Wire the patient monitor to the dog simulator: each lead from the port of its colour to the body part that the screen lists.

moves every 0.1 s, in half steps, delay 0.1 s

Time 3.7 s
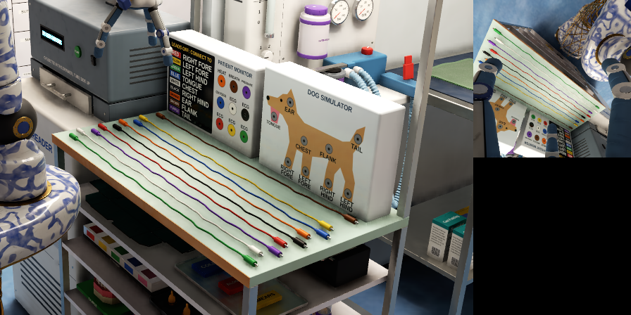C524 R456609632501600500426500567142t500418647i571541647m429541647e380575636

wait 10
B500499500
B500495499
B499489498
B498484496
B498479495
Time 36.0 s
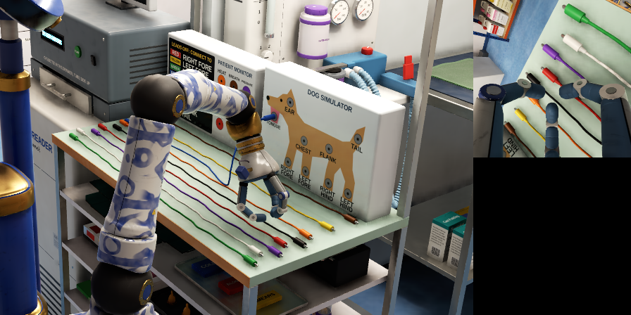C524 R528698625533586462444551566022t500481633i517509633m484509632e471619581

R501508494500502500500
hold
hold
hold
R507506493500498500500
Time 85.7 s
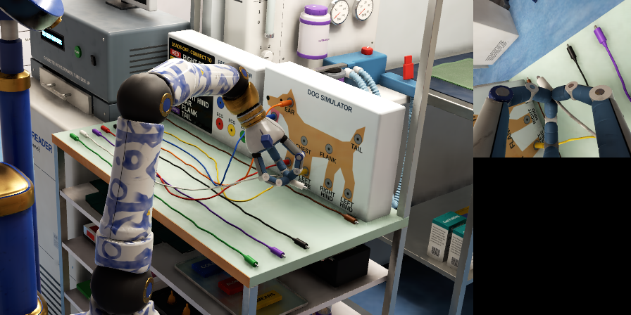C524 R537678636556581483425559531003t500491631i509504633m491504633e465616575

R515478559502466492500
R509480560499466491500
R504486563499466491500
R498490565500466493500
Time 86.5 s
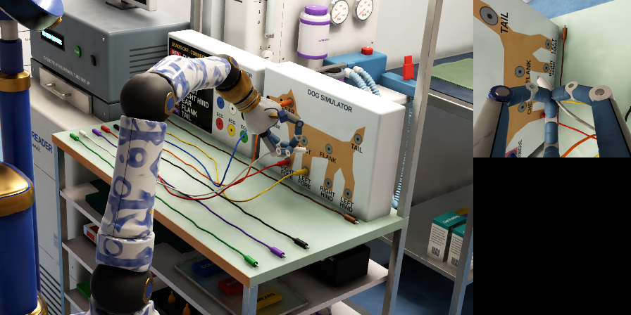C524 R538672665566573515427568491003t500490632i509504634m491504634e466618580

R472514553500466493500
R479520546500466493500
R495522541500466493500
R510520534500466493500
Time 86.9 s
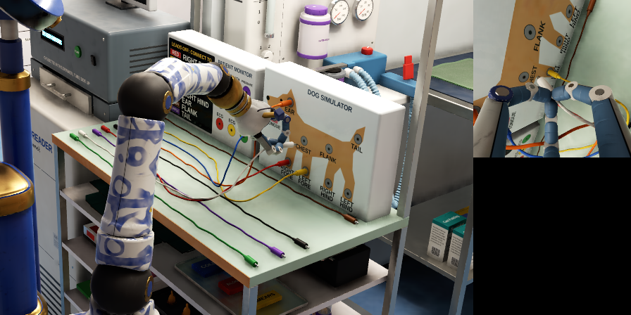C524 R533675677564570532436572472003t500490632i509504634m491504634e465618582

R519516526500470493500
R522508519501476494500
R519504512501486497500
R514502508502494499500
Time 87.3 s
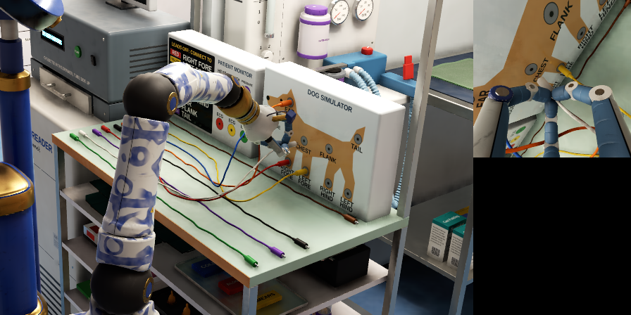C524 R537678683560567544447575460003t500490632i509504634m491504634e467619582

R508500505
hold
hold
hold
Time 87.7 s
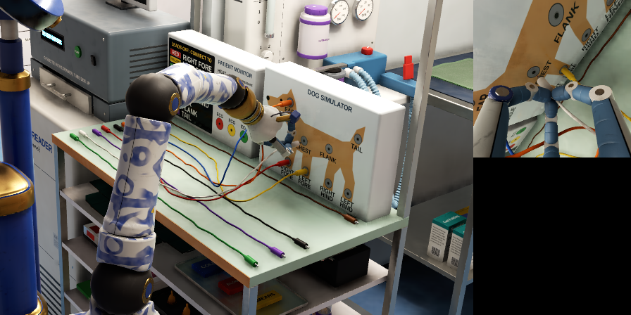C524 R538678684559566546447575460003t500490632i509504634m491504634e468619583

R503498501
R505496504498498501500
R508496505
R508496505
R508498505
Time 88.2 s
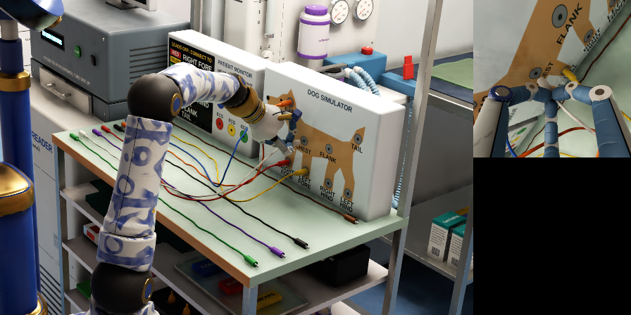C524 R539677684559567546447574459003t500490632i509504634m491504634e469619584

R508498505
R505498504
R505500504
R507500503
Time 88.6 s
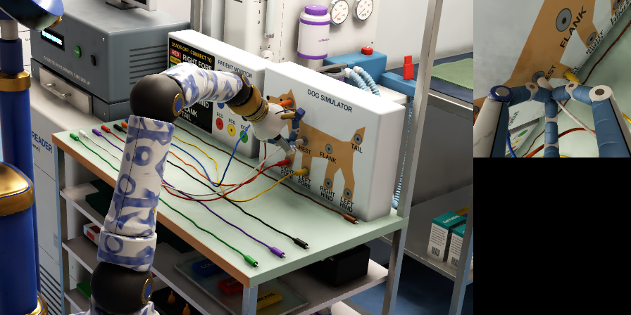C524 R540677685559567546447574459004t500490632i509504634m491504634e470620585

R506500501
R505502504
R504504507
R504500507
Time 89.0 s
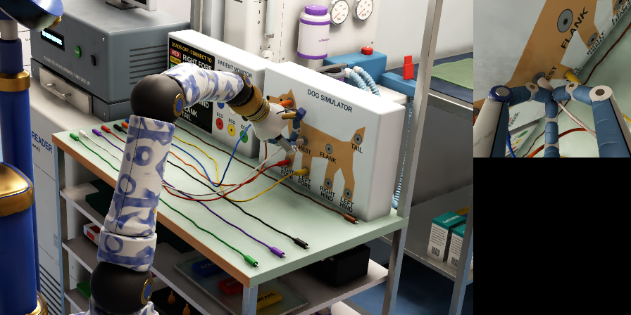C524 R541677686559567546447574459004t500491631i509504634m491505634e470620585

R503496505
R505498504
R508502502
hold
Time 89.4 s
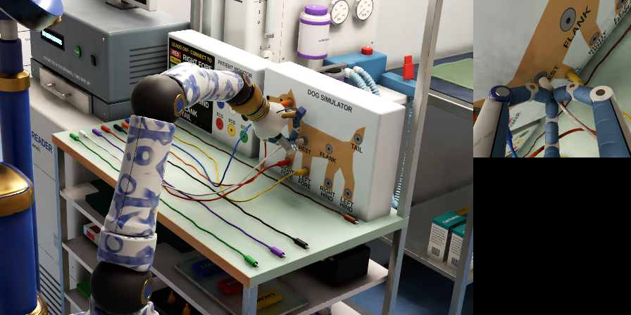C524 R541677686559567546447574459004t500491631i509505634m491505634e470620586

hold
hold
R507502503504500495500
R509502504508500490500i498499498m502499498
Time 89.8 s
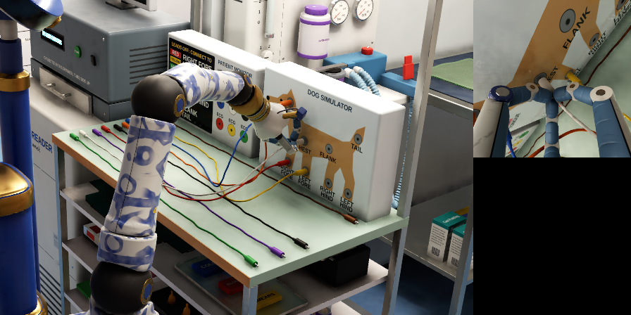C524 R541677686559567546447574459004t500491631i509506634m491505634e470620586

R509500504510500486500i499499499m501499499
R509500506509500487500t500500501i500499499m501499499
R509502506505500492500i499498499
R510502505m502498499
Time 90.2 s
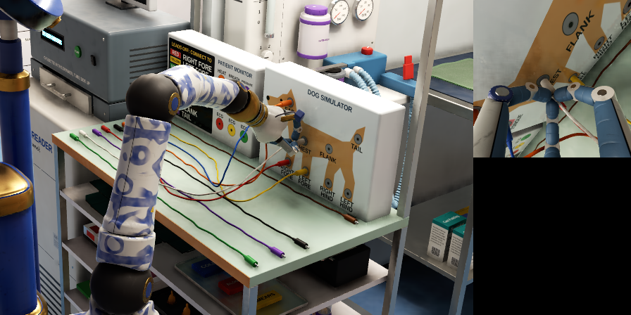C524 R542677687564559550454581464006t500490632i509507633m490506633e468620585

Ri499497499
Ri498497499
Ri498497499m502497499
Ri498497499m503497499
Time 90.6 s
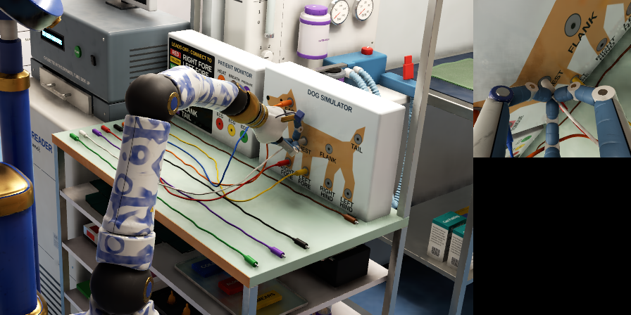C524 R543677687565558550455582464006t500490633i510506633m490506633e468620586

Ri498496499
R504500502i497496499
hold
R500500500
R497500499m503497498
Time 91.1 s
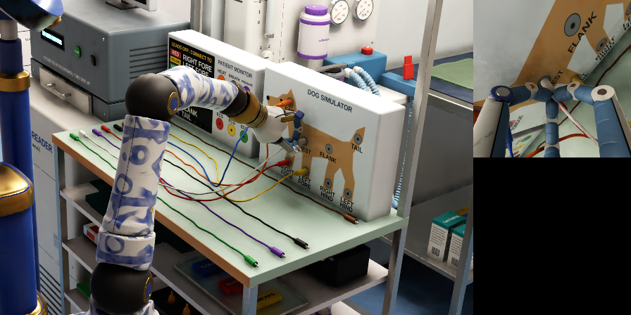C524 R543677687565558550455582464005t500490633i510505633m491505633e468620586

R497498499i496497498m504498498
Rt500501499
hold
Ri495498497m504499497
Rt500498499i497499497m502500497
Rt500492500i503503497m496503497
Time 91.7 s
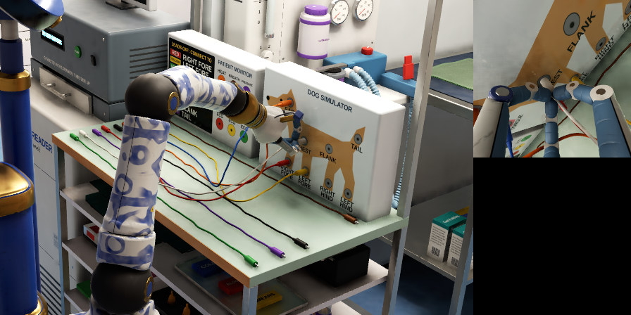C524 R542677687565558550455582464005t500490633i510504634m491504634e467620585

Rt500490500i505504496m494505497
Rt500493500i506505497m493505498
Rt500497500i505504500m495503501
Ri503502502m497502502
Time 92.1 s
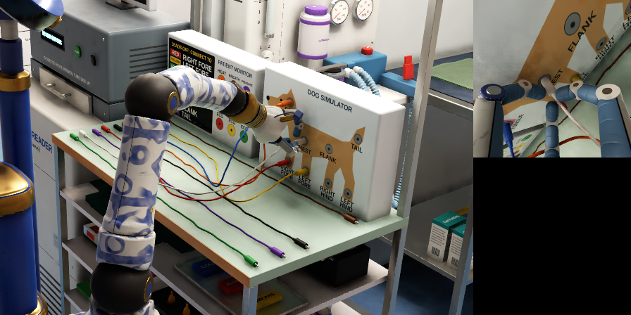C524 R542677687565557550455582464017t500481632i514507630m486508630e467620585

hold
hold
Ri500500501m500500501
R495498496
R492496491
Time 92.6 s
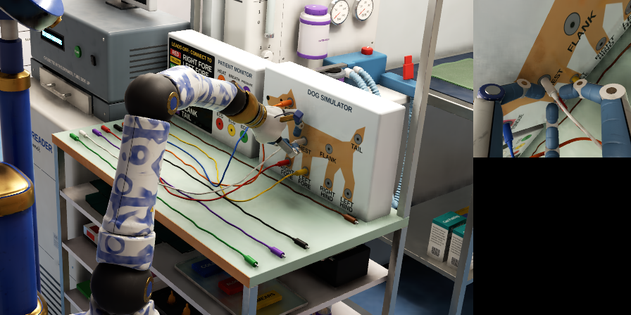C524 R542677687565558550455582464023t500481632i517510632m484510632e467620585

R488494489501502502500
R485492483501504502500
R482490478499512503500
R480490472500520504500
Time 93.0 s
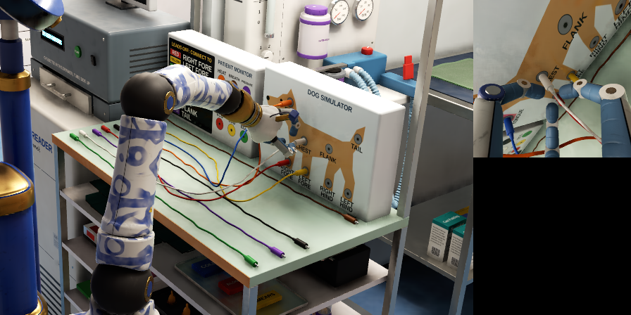C524 R539675683566558549453582466022t500481632i517510633m484510633e466618582

R479492466501526509500
R479492459500530512500
R482496452499534510500
R486500447499534510500
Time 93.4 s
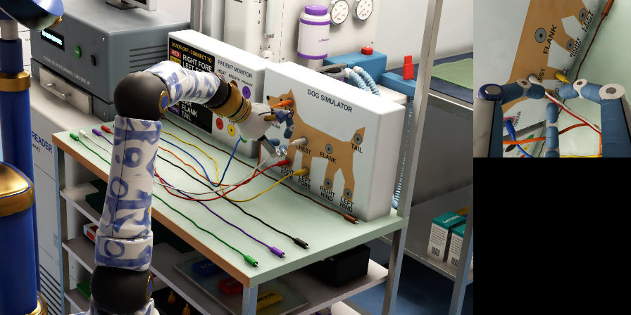C524 R535674676569561537443579476022t500481632i517510633m484510633e463617579

R491504444500534512500
R493508443500534512500
R497510443499534510500
R501512441499534510500
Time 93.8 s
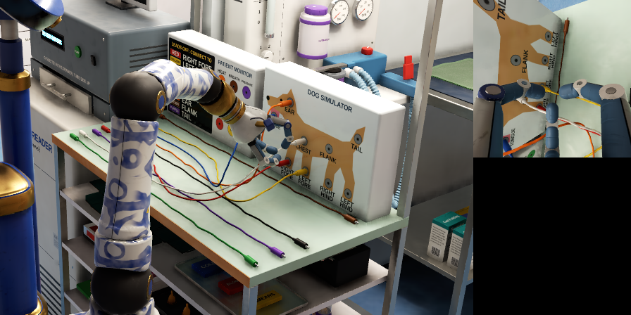C524 R533675662571568518432573494022t500481632i517510633m484510633e462616576

R503516441500534512500
R504518443500534512500
R507520446500534512500
R509524447500534512500
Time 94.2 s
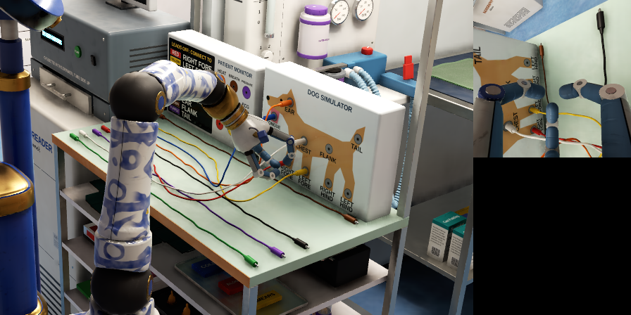C524 R533679649568574500427567513022t500481632i517510633m484510633e462616574

R509526447499534510500
R510526449499534510500
R512530452500534512500
R514532454500534512500
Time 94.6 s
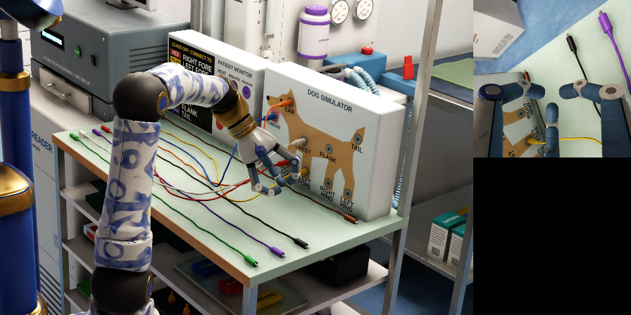C524 R535685637559579484428561532022t500481632i517510633m484510633e464616575

R514532458500534512500
R514532465500534512500
R512530474499534510500
R510528478501532509500
